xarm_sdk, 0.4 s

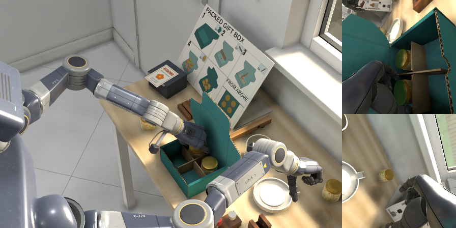R 762 -316 964, 7 -42 -91, 99 17 0, 51, tips 15 1 124, 15 92 125, 7 43 74, -10 40 66, -21 39 59. L 622 51 852, 35 24 -91, -57 82 0, 40, tips 15 -9 124, 15 -84 125, 6 -45 69, -10 -40 61, -21 -39 55. Base. Camera 60 -774 2104, 33 59 -74, 86 -50 -1
right.set_servo_cartesian([761.8, -315.6, 963.9, 179.9, 24.9, 99.5])
right.set_gripper_position(455)
right.move_thumb(15.0, 1.2, 124.4)
right.move_index(15.1, 91.8, 125.4)
right.move_middle(6.6, 43.2, 74.4)
right.move_ring(-9.8, 40.2, 66.0)
right.move_little(-21.5, 38.9, 59.4)
left.set_servo_cartesian([621.8, 50.9, 852.0, -179.9, 25.0, -145.2])
left.set_gripper_position(355)
left.move_thumb(15.1, -9.2, 124.2)
left.move_index(15.1, -83.9, 125.2)
left.move_middle(6.4, -44.8, 69.4)
left.move_ring(-9.7, -40.1, 61.0)
left.move_little(-21.4, -39.4, 55.4)
base.move(0.0, 0.0, 0.0)

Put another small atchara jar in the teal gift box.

right.set_servo_cartesian([761.9, -315.8, 963.9, 179.9, 25.0, 99.5])
right.set_gripper_position(453)
right.move_thumb(15.1, 1.1, 124.4)
right.move_index(15.2, 92.0, 125.4)
right.move_middle(6.7, 43.5, 74.0)
right.move_ring(-9.9, 40.0, 65.5)
right.move_little(-21.3, 39.0, 59.3)
left.set_servo_cartesian([622.2, 51.1, 873.2, -179.9, 25.0, -145.2])
left.set_gripper_position(351)
left.move_thumb(15.1, -9.3, 124.2)
left.move_index(15.2, -84.4, 125.3)
left.move_middle(6.4, -43.3, 74.2)
left.move_ring(-9.7, -40.1, 65.0)
left.move_little(-21.4, -39.3, 57.4)
base.move(0.0, 0.1, 0.0)
